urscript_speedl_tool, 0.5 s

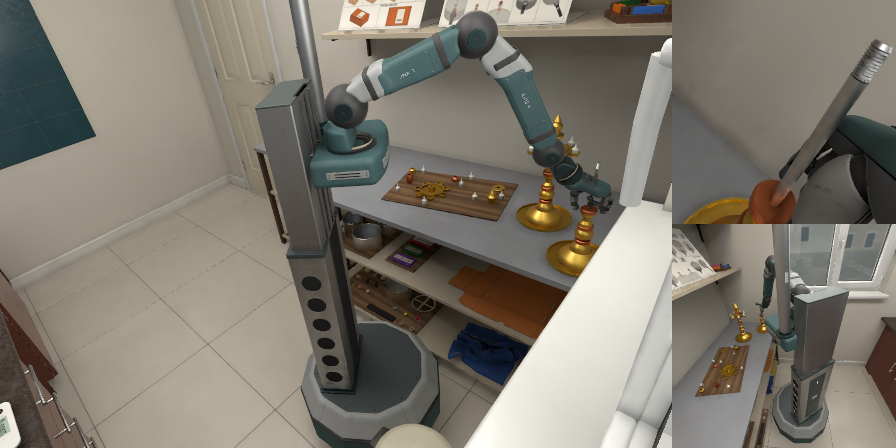R 616 675 975, 17 95 26, 85 0 -53, 32, tips 15 14 124, 15 79 125, 6 44 69. Base. Camera 865, -8 53 84, 99 15 0

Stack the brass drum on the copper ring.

speedl(in_tool([-0.075, -0.012, -0.041, -0.04, 0.00, 0.11]), a=5)
rq_move(169)
set_thumb([0.000, 0.000, 0.000])
set_index([0.000, 0.000, 0.000])
set_middle([0.000, 0.000, 0.006])
set_base([0.000, 0.000, 0.000])
